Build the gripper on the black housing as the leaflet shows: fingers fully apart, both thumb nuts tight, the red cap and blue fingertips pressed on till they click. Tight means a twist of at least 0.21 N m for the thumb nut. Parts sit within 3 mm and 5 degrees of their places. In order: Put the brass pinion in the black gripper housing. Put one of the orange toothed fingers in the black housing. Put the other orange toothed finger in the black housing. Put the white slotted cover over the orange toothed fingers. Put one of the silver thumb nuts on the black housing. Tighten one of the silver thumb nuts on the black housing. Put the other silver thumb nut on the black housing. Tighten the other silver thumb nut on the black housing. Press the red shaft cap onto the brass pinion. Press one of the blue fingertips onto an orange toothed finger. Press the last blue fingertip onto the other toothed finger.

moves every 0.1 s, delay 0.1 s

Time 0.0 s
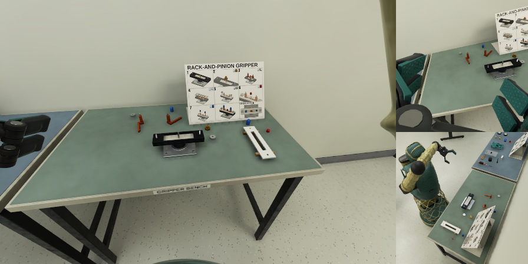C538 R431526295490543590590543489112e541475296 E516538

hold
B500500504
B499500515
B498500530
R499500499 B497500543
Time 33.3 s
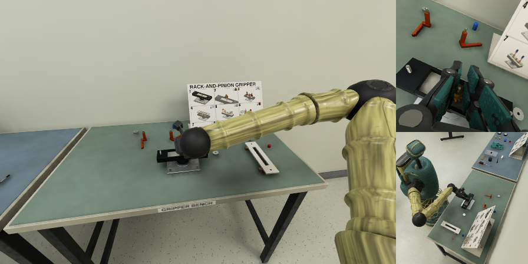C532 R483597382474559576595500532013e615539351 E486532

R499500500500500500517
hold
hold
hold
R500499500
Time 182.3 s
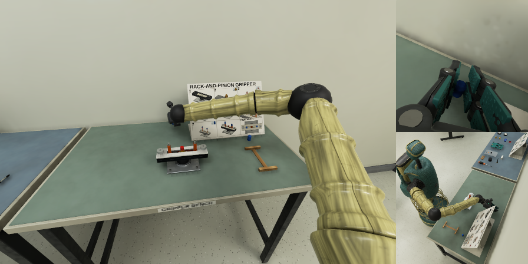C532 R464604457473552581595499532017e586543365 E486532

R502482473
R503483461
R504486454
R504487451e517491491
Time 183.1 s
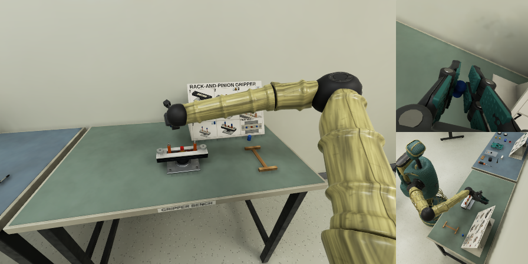C532 R466591422473551581595500532017e598533357 E486532

R504487451
R504487451
R503487451
R503487452
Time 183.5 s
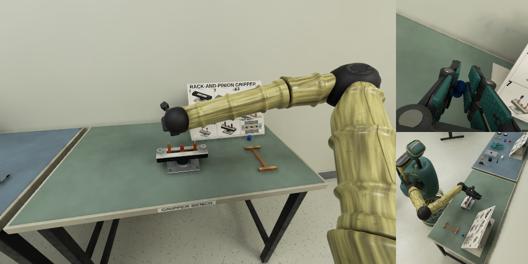C532 R468585401472551581595500532017e601526353 E486532

R503488455
R503490461
R503492469e499493497
R501499481e498498500
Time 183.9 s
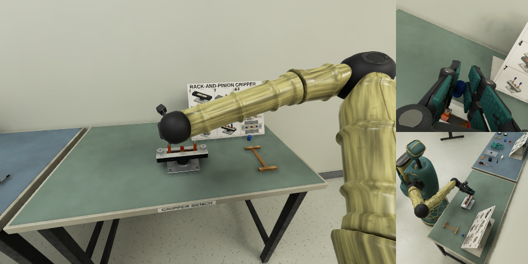C532 R470580382473552581595500532017e601521350 E486532

R500504491
R500504497
hold
hold
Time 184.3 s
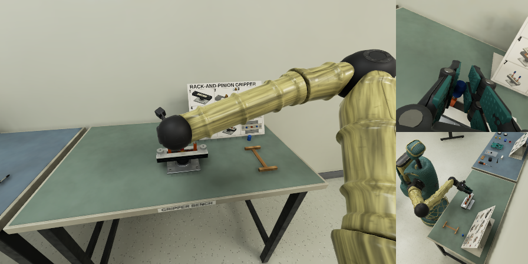C532 R470581379473552581595500532017e601521350 E486532

R499500500
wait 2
R500501500
R500504500
R499505500
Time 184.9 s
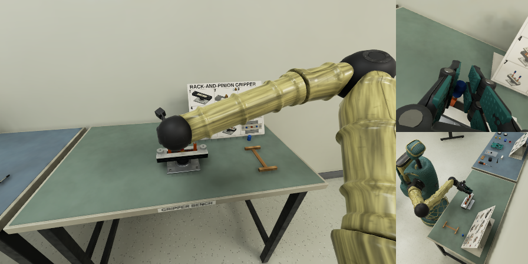C532 R470582379473552581595500532017e601522351 E486532

R499505500
R499505499
R500505499
R500505500
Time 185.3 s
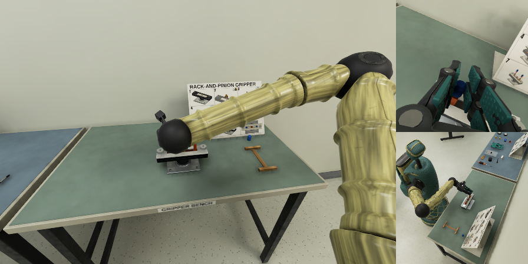C532 R470584379473552581595500532017e600523352 E486532

R500505500
R500505500
R500506500
R500507500
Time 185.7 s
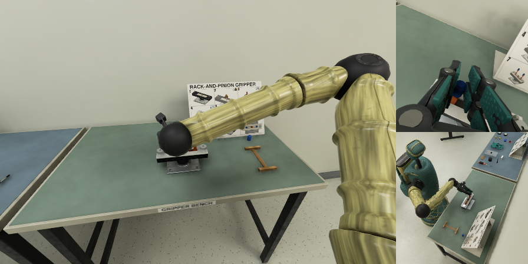C532 R470586379473552581595500532017e600524352 E486532

R500508500
R500508500
R500508500
hold
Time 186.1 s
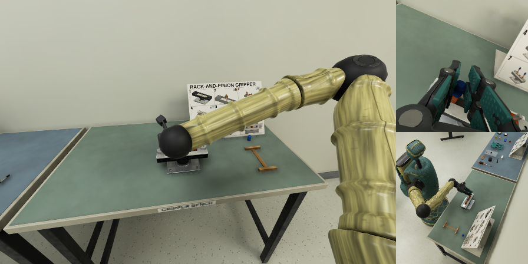C532 R470587379473551581595500532017e599524353 E486532

hold
R499504500
R498503500
R497502500
R497501500499500500517
hold
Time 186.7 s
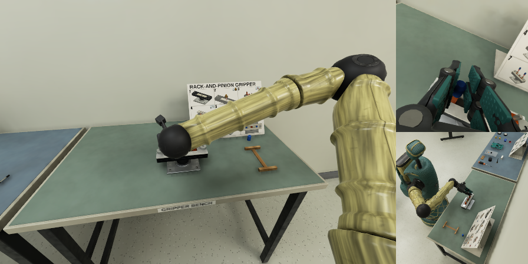C532 R469587379473552581595499532017e598524353 E486532

hold
hold
R500499499
R500494499
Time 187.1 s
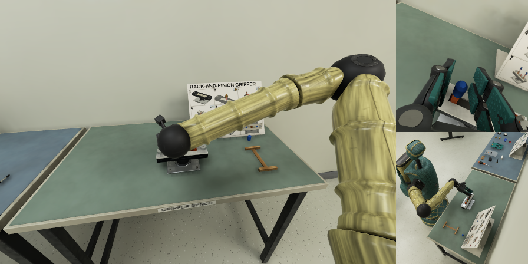C532 R469587378473552581595500532034e598524353 E486532

R500486500
R502474501
R506466503500500500504
R521473509500501500500
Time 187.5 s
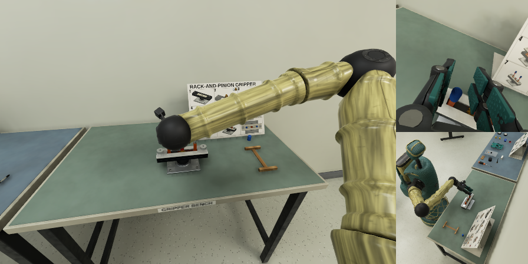C532 R471577379473552581595500532038e602519349 E486532

R536486516500502500503
R545500521499502500500
R546508521499502500504
R546512520499503500500e545528483
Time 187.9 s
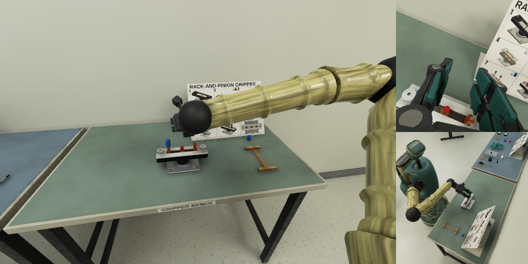C532 R489575387475553581596500529045e621525340 E486532

R546513520499503500503
R547514521500503500500
R546513521500503500504
R545513520499502499500
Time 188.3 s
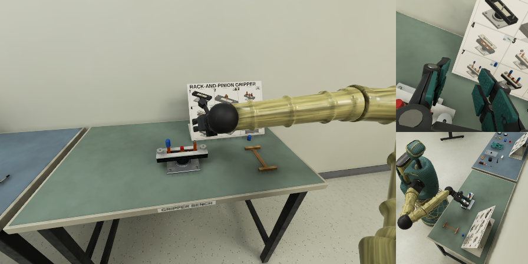C532 R510581397479554582597500525053e640538331 E486532

R546513520499502499504
R546513520499503500500
R546512521499503500500
R546513521
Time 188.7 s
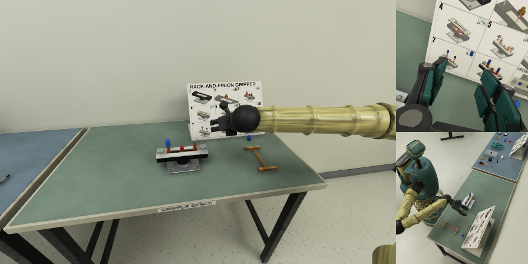C532 R530587406482555581598500522057e654549320 E486532

R546513520500502500500
R547513521499503500500
R545512521499503499500
R545512520500503499500
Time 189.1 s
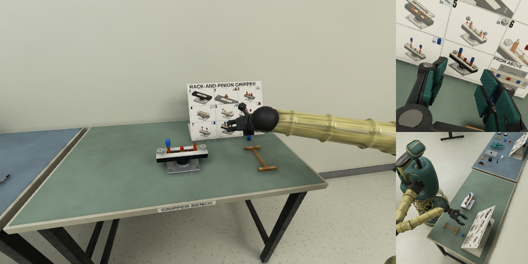C532 R551593415485556581598500519057e664560308 E486532

R543512519500503500500
R537511516
R529509513499502500500
R518508508
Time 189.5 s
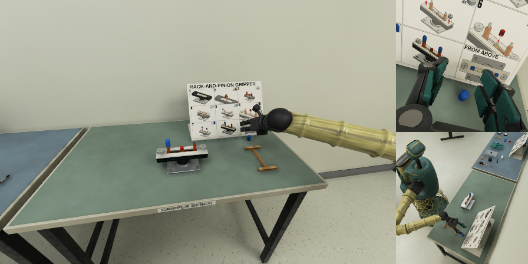C532 R568598422487557581599500515057e669567300 E486532

R507507503
R501505500
hold
hold
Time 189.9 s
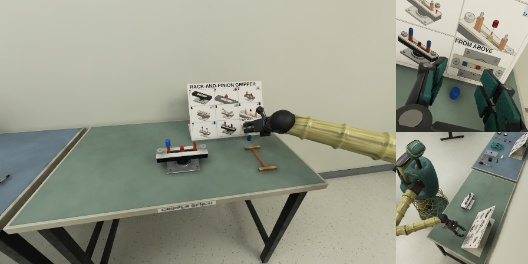C532 R570601423488557581599500515057e670568300 E486532

hold
R499504503500500500486
R499511505500500500475
R499520506
R499524505
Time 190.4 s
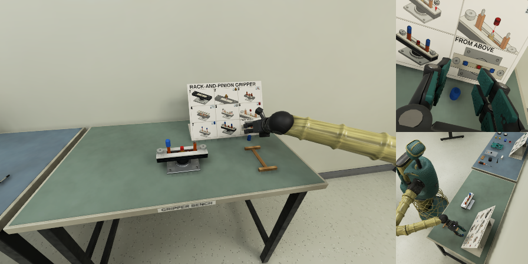C532 R570604425488557581599500515031e669568301 E486532

R499520502
R499512500
R499506499
hold
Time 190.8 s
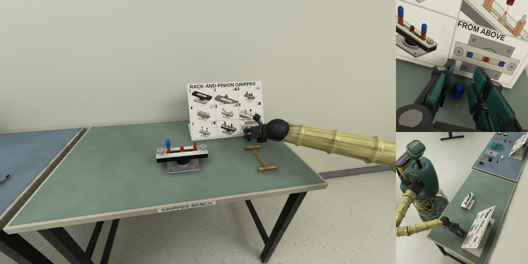C532 R570612426488557581599500515032e669569302 E486532

hold
R500499499500500500468
hold
hold
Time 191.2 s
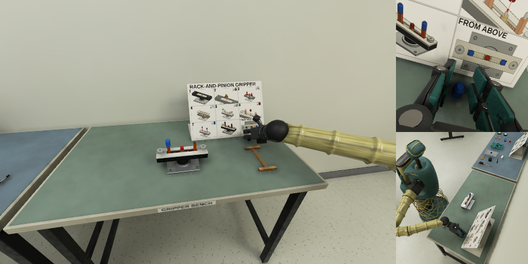C532 R570612426488557581599500515020e669569302 E486532

R499500500
R499499500
R499496500
R500493500
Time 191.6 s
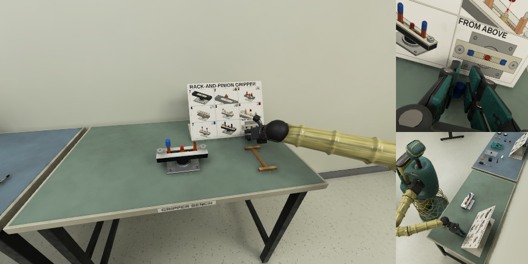C532 R570612426488557581599500515017e669568302 E486532

R500489500
R499486499
R499488499
R499491500
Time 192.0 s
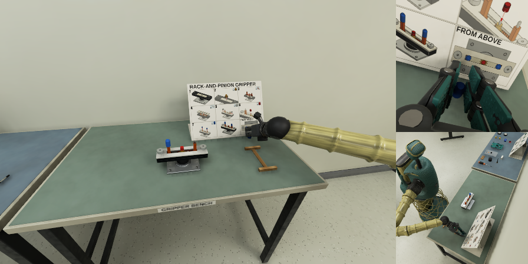C532 R570607426488557581599500515017e669568302 E486532

hold
hold
hold
R499493499
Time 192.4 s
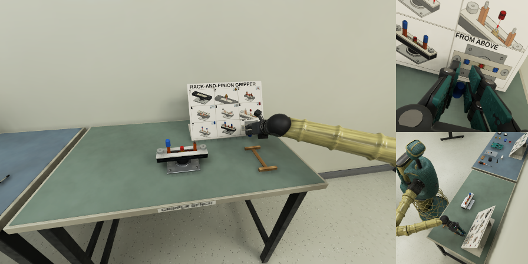C532 R570606426488557581599500515017e669567302 E486532

R497487498
R486484492500499499500e498496504
R473483484500498499500e495494509
R462484478500498500500
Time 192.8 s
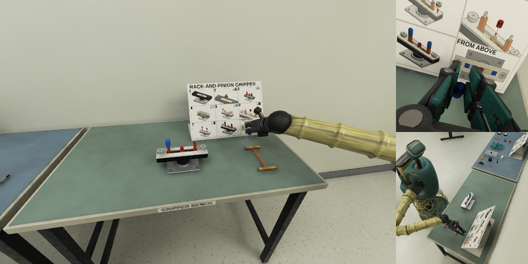C532 R566600423487557581599500516017e667566303 E486532

R456485475500497500500
R455486474500497500500
R455486474500497500500
R455487474500497500500
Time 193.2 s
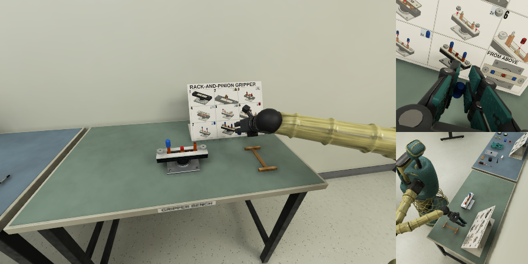C532 R547594412484557581598500520017e662558312 E486532

R455487474500497500500
R455487474500496500500
R455487474500496500500
R455487474500497500500e472476525
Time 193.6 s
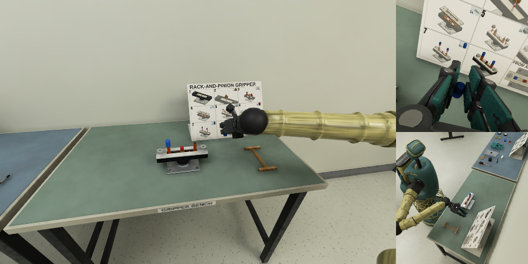C532 R527588401480557580597500525017e652547322 E486532

R455487474499497500500
R456487475499497500500
R458487476500497500500
R463489478500497500500
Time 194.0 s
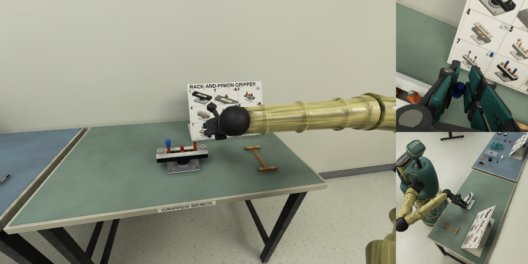C532 R507582390476557579596500529017e638535332 E486532

R471493483500498500500
R482499490500498500500
R491503495
R497503498
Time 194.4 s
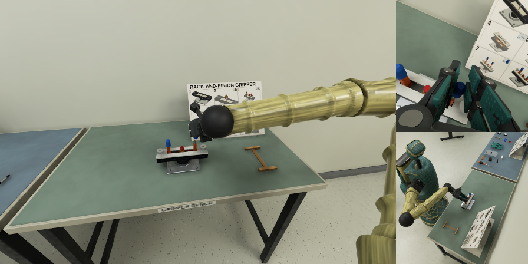C532 R497580384474557578595499532017e630530336 E486532

hold
hold
hold
R500501500
R500502500
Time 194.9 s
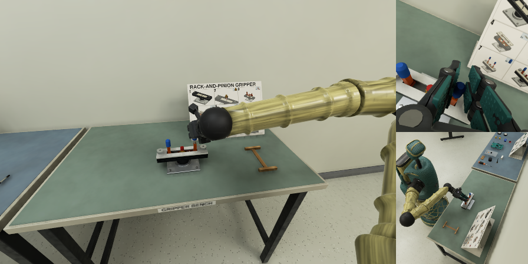C532 R496581383474557578595500532017e630530336 E486532

R500504500
R501505500
R500506500
R500505499
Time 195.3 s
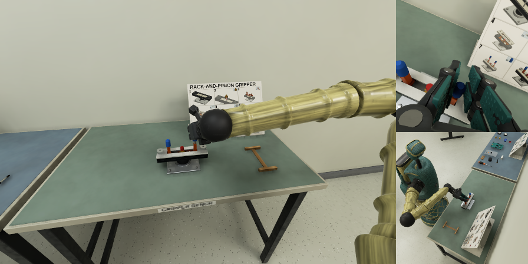C532 R497583383474557578595500532017e630531337 E486532

R500505499
R500505500
R499506500
R499507500
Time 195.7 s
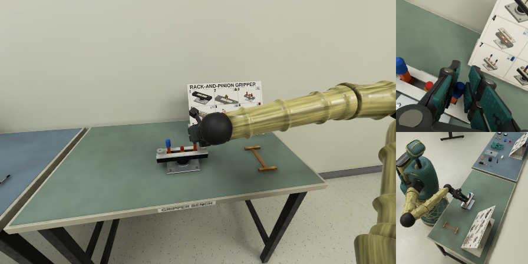C532 R496585383474557578595500532017e630532338 E486532

R500507500
R500508500
R500510500
R499509501
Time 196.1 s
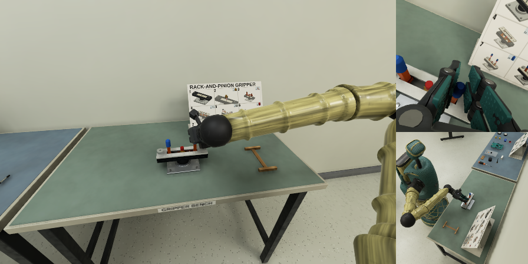C532 R497586383474556578595500532017e630532338 E486532

R500500500500500500500
hold
hold
hold
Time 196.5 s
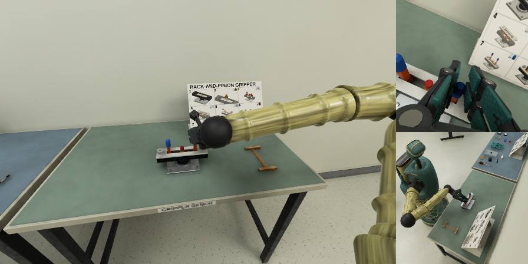C532 R497586383474556578595500532017e630532338 E486532

hold
hold
R500500500499500500500
R500500500499500500516
R500500500
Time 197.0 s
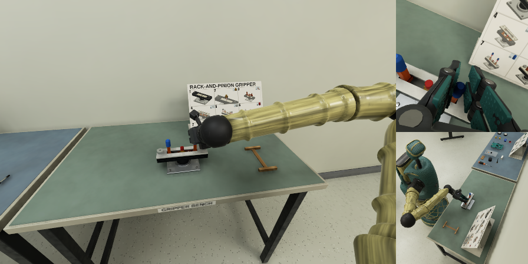C532 R497586383474557578595500532018e630532338 E486532

hold
hold
R500499499
R501496496
R503491492500500499505
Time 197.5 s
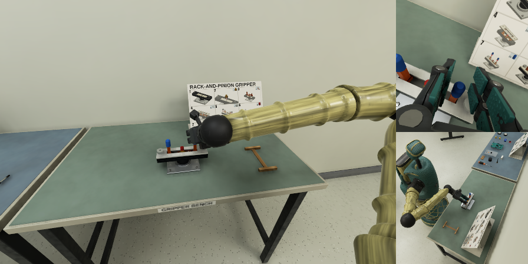C532 R497586383474557578595500532033e631532337 E486532

R509485488500497499500
R515482486500493500514
R521486490500488501500
R525491497500484500512
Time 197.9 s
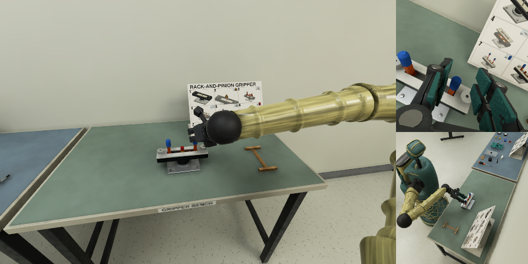C532 R502580378468557576592500539049e642535328 E486532

R527494501499483500500
R527495502499482500510
R526496502499482500500
R526496502499482500500
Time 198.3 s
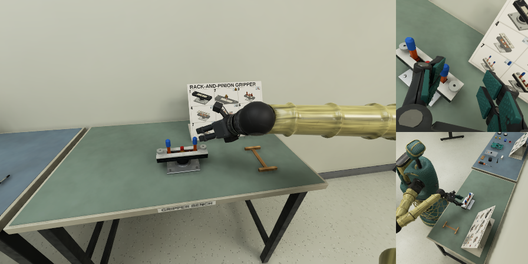C532 R514578378450558564579500561070e661551310 E486532

R526496502500483500500
R525496502500484501500
R521496502500486501500
R516496501500489500500
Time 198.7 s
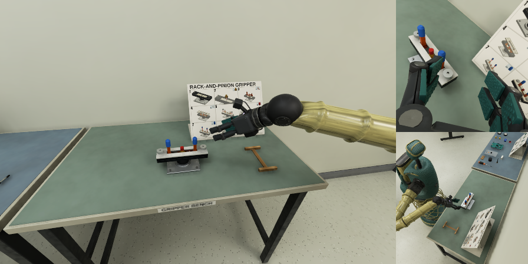C532 R525576379435558550561500579070e670563298 E486532

R510497500500492500500
R506499500499495500500
hold
hold
